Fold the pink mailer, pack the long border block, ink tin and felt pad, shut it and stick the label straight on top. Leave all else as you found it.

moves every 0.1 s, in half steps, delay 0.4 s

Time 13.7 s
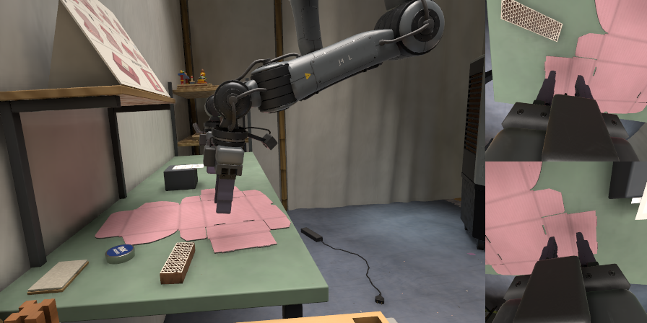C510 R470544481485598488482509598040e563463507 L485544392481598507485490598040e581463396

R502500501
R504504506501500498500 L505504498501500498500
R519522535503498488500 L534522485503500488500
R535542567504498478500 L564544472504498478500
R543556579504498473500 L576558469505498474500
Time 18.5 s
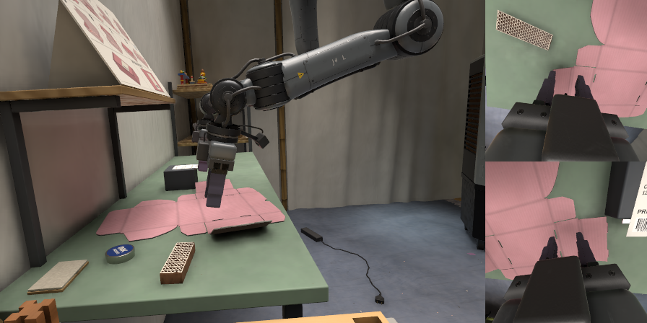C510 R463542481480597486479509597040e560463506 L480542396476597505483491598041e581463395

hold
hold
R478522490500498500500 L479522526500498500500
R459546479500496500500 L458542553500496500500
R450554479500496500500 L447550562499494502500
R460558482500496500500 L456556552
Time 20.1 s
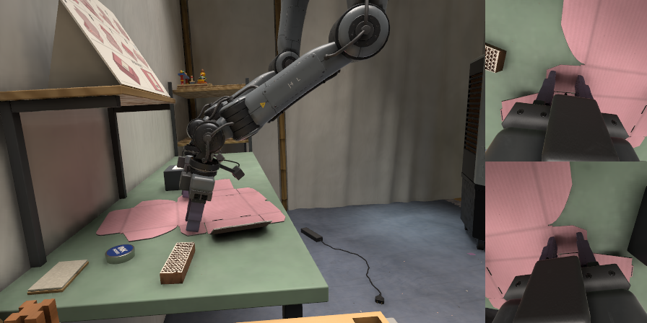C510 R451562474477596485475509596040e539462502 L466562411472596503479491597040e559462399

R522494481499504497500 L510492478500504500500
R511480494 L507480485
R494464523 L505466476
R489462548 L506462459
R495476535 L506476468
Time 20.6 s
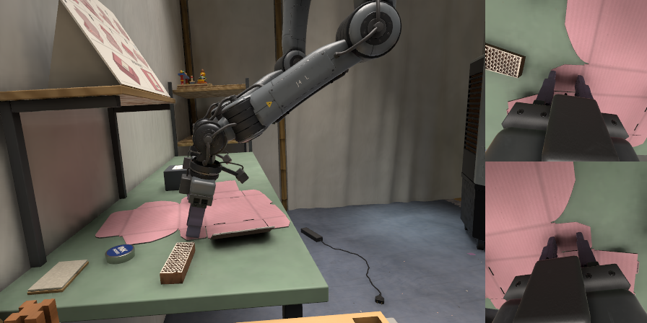C510 R457561467476596487481509598040e544462499 L468561402473596505485491598041e562463394

L504494486
hold
L498500499
R499504502 L497502501
R489522510500496500500 L495522511500496500500
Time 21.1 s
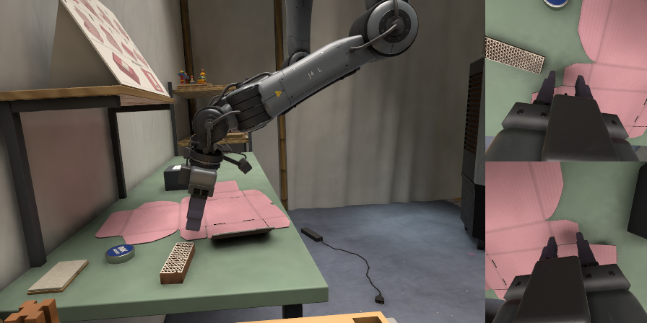C510 R457554473477596486481509598040e549463502 L470554395473596505486491599041e567464392

R476540518500494500500 L493540521500494500500
R480538515 L493540519
R494528504 L497528505
R505516498 L503514497
hold
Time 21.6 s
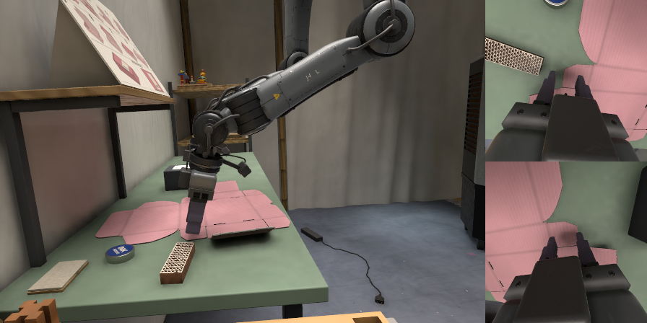C510 R455558474477596486479509597040e547463502 L470558396473596505484491598041e566463392

hold
R505502489 L500502509
R507500481 L498500519
R506500477 L498500523
R504498482 L497498516
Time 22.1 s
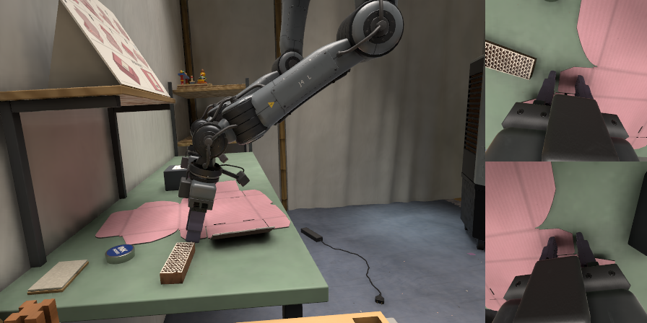C510 R453562475477596486479509597040e541462502 L469562398473596504483491598040e562463393

R503488484497498501500 L497488516
R504474482496498500500 L495472520504502502500
R505462474 L495460526
R506462472 L494460528
R503488495496498500507 L500490504504500502507
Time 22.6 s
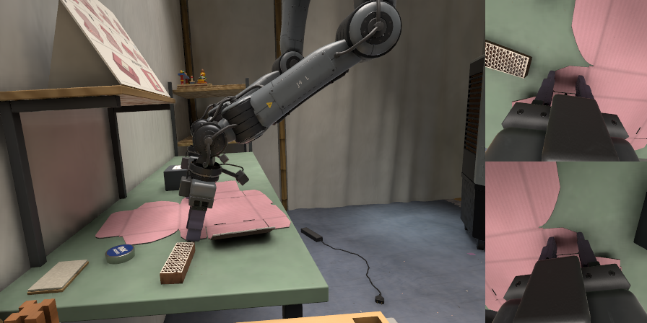C510 R454562473477596487479508597042e541462501 L468562400473596503483492598043e561463394

R497522521 L505522480
R497538521498500499510 L506538478
R497532507 L501532494
R500512491 L498512510
R506490483498500499490 L498488519503502499500
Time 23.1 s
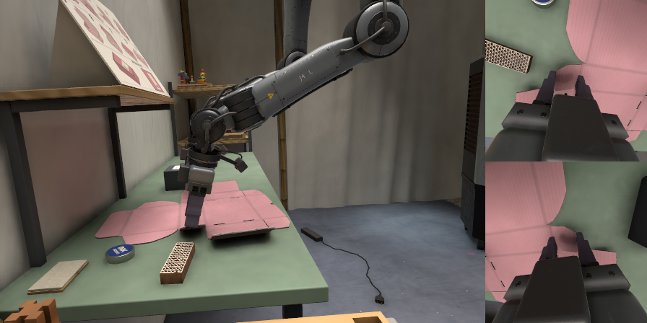C510 R454556472476596486478509597040e546463502 L468556401473596504483491598041e565463394

R506468477496500498500 L496468522
R506454472494498499500 L495456526504502502500
R510452459492496498500 L492452541510502502500
R513462449488494497500 L492460551513504501500
R511480448488496497500 L493480549513504501500
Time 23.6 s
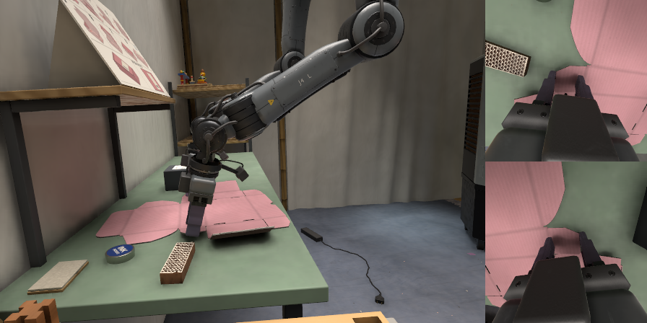C510 R454558472477596485479510597052e544462501 L468558402473596505483490598042e563463395

R511498452488498497500 L491500549512504503500
R513508449486496498500 L489508552514504504500
R512514446484496497500e489496486 L490512555516504503500
R509524451482496496500e477496492 L491524549516504503500
R507532466484496497500e470496499 L492534536516504503500
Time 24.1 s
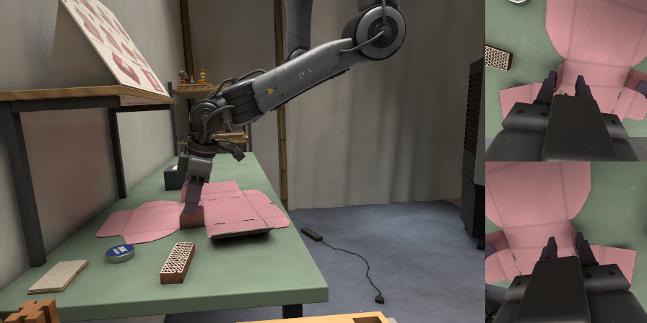C510 R456550461479595477476518595040e548462497 L466550412471595514486481597041e566463399

R506534477486496498500e468498507 L495534524514504502500
R505530485490496498500 L498530514510504502500
R503518493494498499500 L501518507506502501500
R503502499498500499500 L500502500502500501500
R499478511504502500500 L503476488496498500500
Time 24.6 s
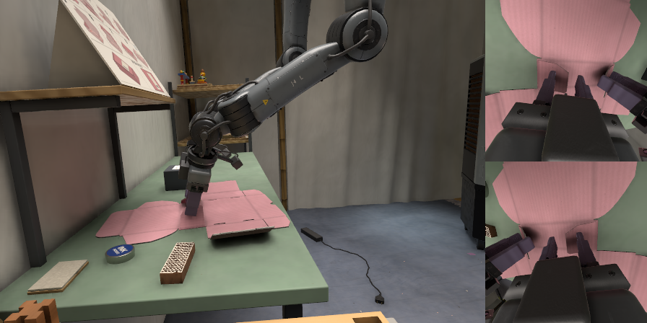C510 R459556449482591462473532591040e544461494 L464556425469591528490467594041e560462404

R495452526510502502500 L506450472490496498500
R491442549516504503500 L512442450484496497500
R486446564520506505500 L512446435480496495500
R484456574520506505500 L515456425480494495500
R484468572516504503500 L513468429482494496500
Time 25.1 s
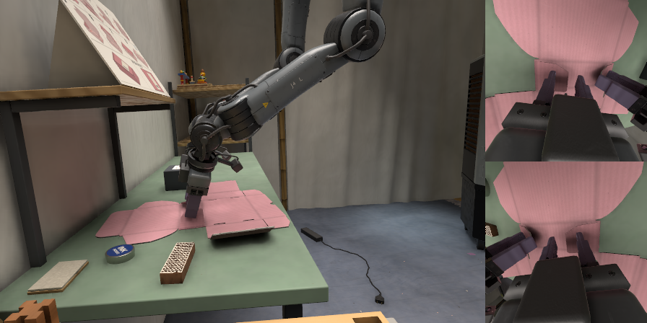C510 R459555449483591462473533590040e542461495 L464555424469590529491466594041e559462404

R491484544510502502500 L509484456
R495496515
hold
hold
hold
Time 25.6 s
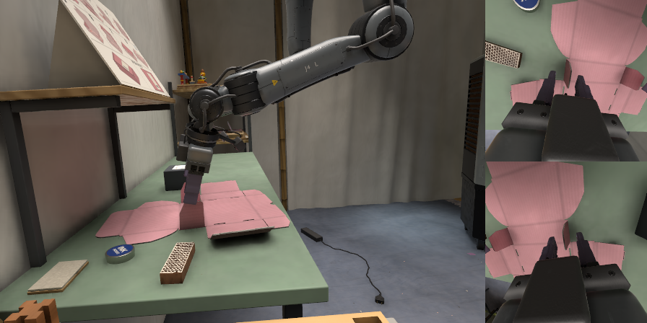C510 R455543467478595478476517596040e550463504 L467543406471595512485483597041e570463398

R538498518503500495500 L542500500498500495500
R577498533505502489500 L584500499499500488500
R602502542507502485500 L609502502499500484500
R594502539508500488500 L600500502498500486500
R586500538508500488500 L593500503499500488500
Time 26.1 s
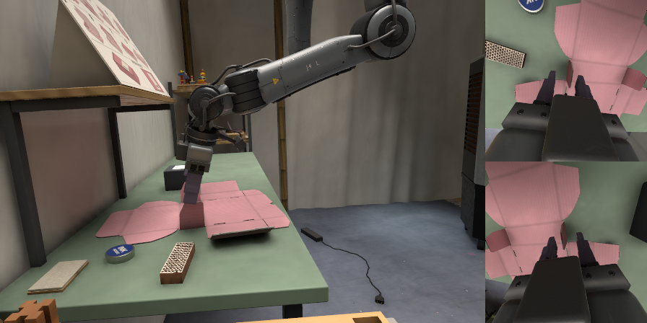C510 R456543468478595478476516596040e550463504 L468543406472595512485483597041e570463398

R592504536506500487500 L597506505500500487500
R595512533506500487500 L600514508499500484500
R590522530506500487500 L592522510498500486500
R576542526508502488500 L580542508500498487500
R562562518508502488500 L565562508500498487500
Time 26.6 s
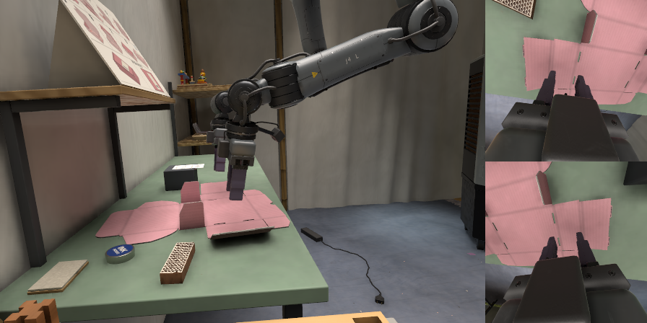C510 R481543478490598485479513597040e568462510 L496543406484598511483487598041e589461397

R537570510504500491500 L537568506500500491500
R512564503 L513564501
R500548500 L501548498
R500530500 L500530500
R502514501 L499514502
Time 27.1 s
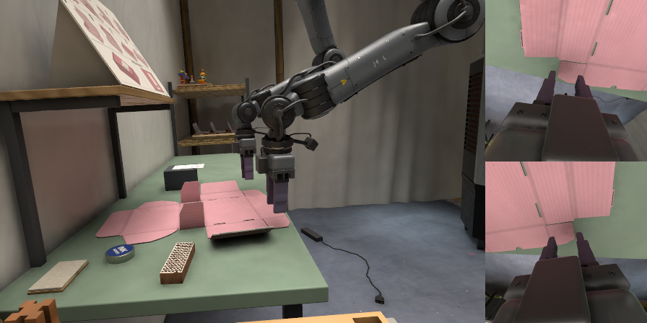C510 R503554485501600491481509598040e579459515 L518554408497600510481490598041e600458396

hold
hold
hold
Le497502483
Le496502472
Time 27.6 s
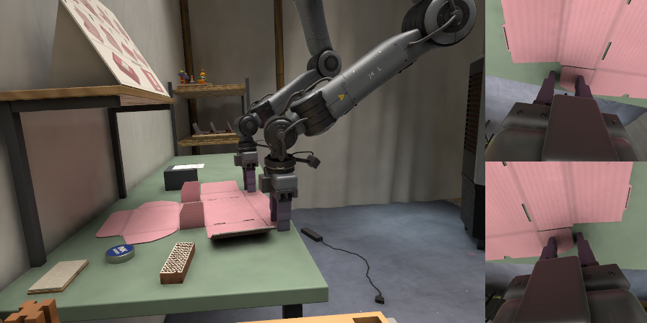C510 R503563485502600491481509598040e575460515 L518563408498600509481491598041e595459396

R503504495 L498504504
R504502486 L496502514e495502491
R506500478 L494500522
R506500478 L495500524
R502494486 L496494518
R502482486 L495482520
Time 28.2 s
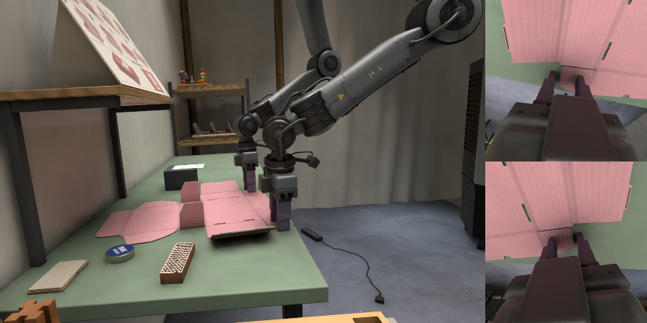C510 R503563485501600492481509598041e575460515 L518563408498600508480491598042e595460391

R505468480 L494468522
R506458472 L494456528506502501500
R505470480495498497507 L497468521506502501506
R499504506494498499500 L503504495
R496532522496500500500 L506532478504500502500
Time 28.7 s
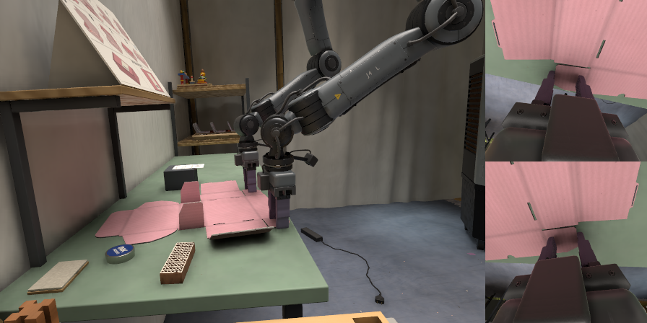C510 R504561483501600492482508598043e575460515 L518562411498600508481492598043e595460391

R499538517 L503536484
R498524499 L498524499
R500502487 L497502512
R505480480498500499500 L497480521502500501500
R507462475496500498500 L495462526504500502500
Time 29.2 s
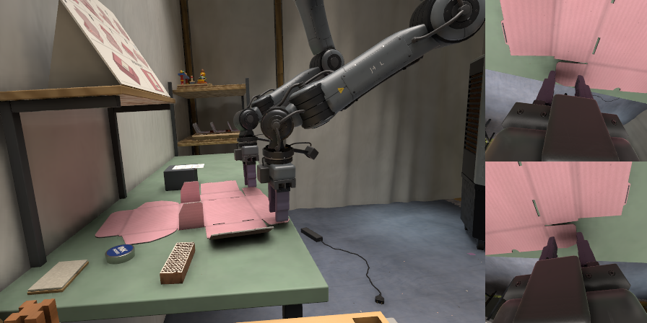C510 R504559484502600491481509598040e577460515 L518559410498599510481490598040e597459392

R510454465492498498500 L494452537508500502500
R512454450487498499500 L490454550512502503500
R513468442486498498500 L489468557514502502500
R510488450486500496500 L491488549513500501500
R509504451486500496500 L489502548514498504500
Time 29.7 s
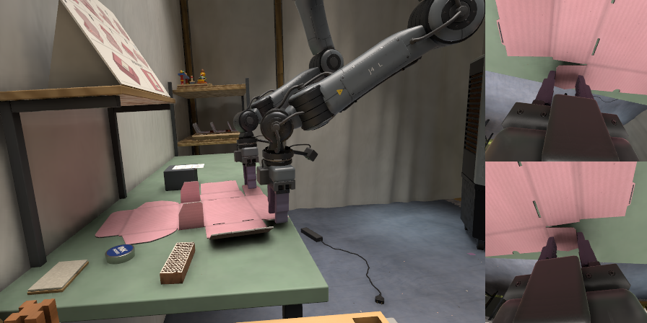C510 R504558482502600490482510598043e577459514 L517558412498599510481490598042e597459392

R512510446486500498500 L488510554515500505500
R511516448484500497500 L490516555518500504500
R508528458482500496500e486502469 L491526544518500504500
R506534468482500496500e477506483 L493534530516500503500
R505534480486500498500e477506494 L497534521513500501500
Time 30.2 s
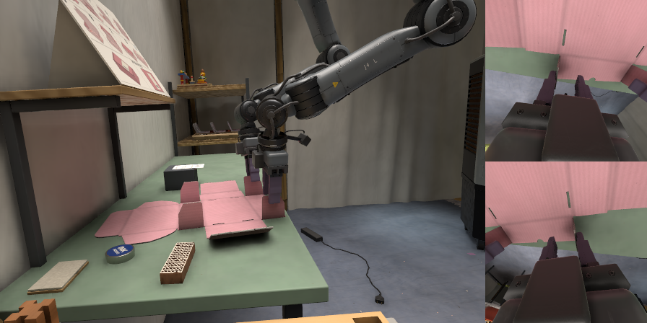C510 R506551469504598479481521596040e581458506 L515551425496598521481479596040e598458400

R503526488492500498500e480506500 L499526513508500502500
R503512495e490504502 L499514506
R501494503500500500500e502502510 L502494496500500500500
R499466517506500501500e518498517 L504466482494500499500
R493444539514500502500e530494525 L509444462486500498500
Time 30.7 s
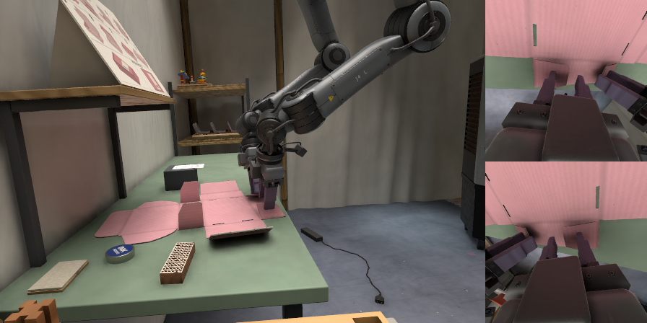C510 R508559458507593465482536592040e577459500 L513558435493593535482464592040e592459408

R490442555518500504500e528492535 L513442444482500496500
R486452568520500505500 L514452432480500495500
R483462576520500505500 L515462425480500495500
R487474562514500502500 L513474438486500498500
R493488530506500501500 L506488468494500499500
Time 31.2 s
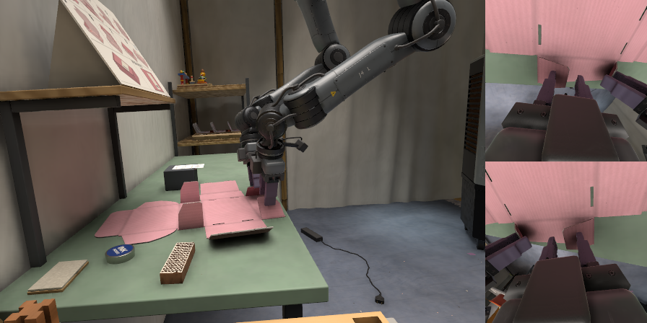C510 R508553462506595469482531593040e579459503 L514553432494595531482468593040e596458407

hold
hold
hold
hold
R492484488497478505538 L500496500497524501540
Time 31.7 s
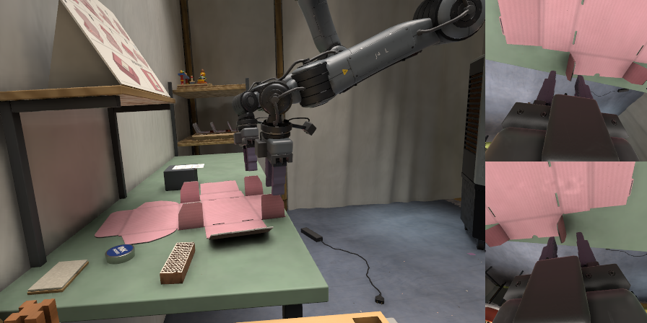C510 R505544477503598483481518597040e583458512 L517544416496598518482482597040e603456398

R482472472496452509500 L499492502494550504540
R472474452496436514500 L497490503491564505540
R465486438493428515500 L496490505493568506540
R464498435493424515500 L497492507494570504540
R463506432492424516500 L498494510494572504529
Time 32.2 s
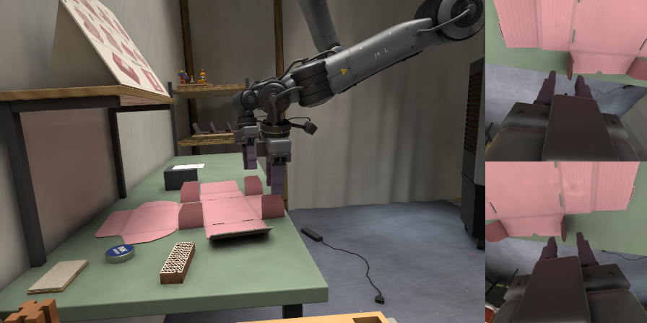C510 R504542476503598482470518594040e582458513 L517543416498599516494483598040e602457397

R465516433492422516500 L497496512491572505500
R467524432492424516500 L497500512491572505500
R470532436493424515500 L496504509494572504500
R475538440493426515500 L496506509494570504500
R480548447492440512500 L496508509494568504500
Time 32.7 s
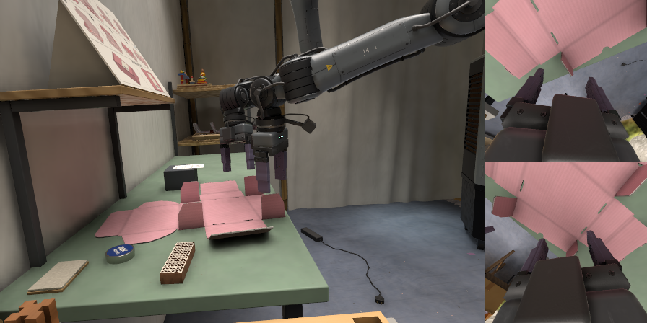C510 R494540459502598479414513550078e566462516 L516541418501600509557492582085e595459383

R485558456494458508500 L499514506494560504500
R489560471497478505500 L501536503497536501500
R494558484 L501558498
R499548493 L502568501
R501532498 L500566500
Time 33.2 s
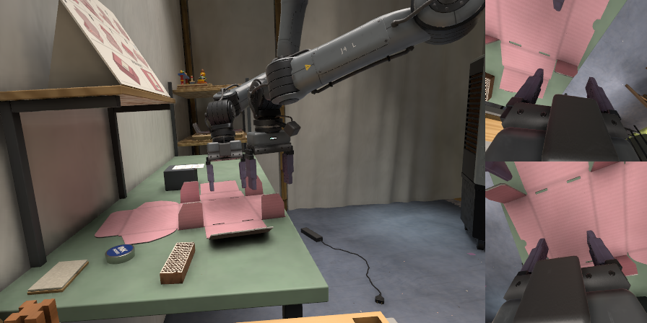C510 R487551442505597475401501487078e541463515 L515543421500600501596500529085e583460370

R500516500 L494546499
L490524498
L495510497
hold
hold
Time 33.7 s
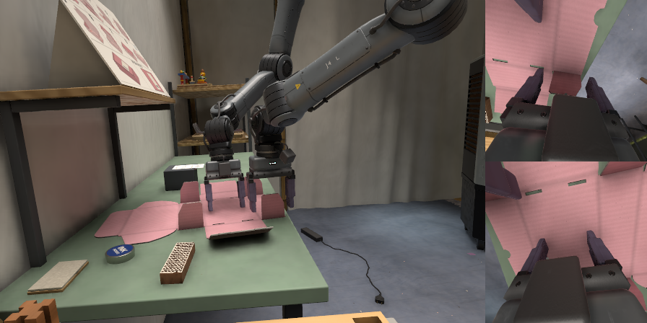C510 R486562439505597475402500481078e531461509 L515558421500600500598500519085e572460367

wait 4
L501498498
hold
L499498497
hold
L498498499
L492490498
